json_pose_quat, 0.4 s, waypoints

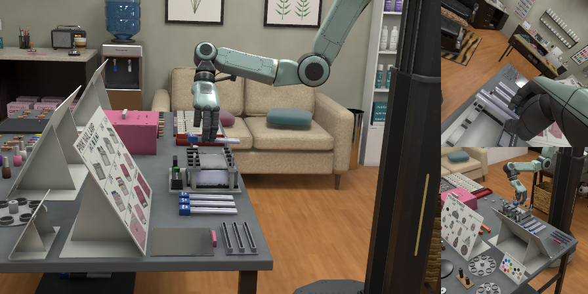R 562 51 168, 6 0 -100, -1 100 0, 18, tips 19 38 148, 31 75 150, 8 75 149, -13 52 68. Base. Camera 677 1608 577, -10 -96 -27, -100 9 4
{"arm": {"position": [0.562, 0.051, 0.168], "rotation": [0.030, -0.005, 1.000, 0.002], "gripper": 0.018, "thumb": [0.019, 0.038, 0.148], "index": [0.031, 0.075, 0.150], "middle": [0.008, 0.075, 0.149], "ring": [-0.013, 0.052, 0.068]}, "base": [0.000, 0.000, 0.000]}

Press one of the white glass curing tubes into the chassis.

{"arm": {"position": [0.554, -0.039, 0.158], "rotation": [0.027, -0.011, 1.000, -0.002], "gripper": 0.004, "thumb": [0.022, 0.062, 0.139], "index": [0.028, 0.062, 0.145], "middle": [0.007, 0.063, 0.144]}}
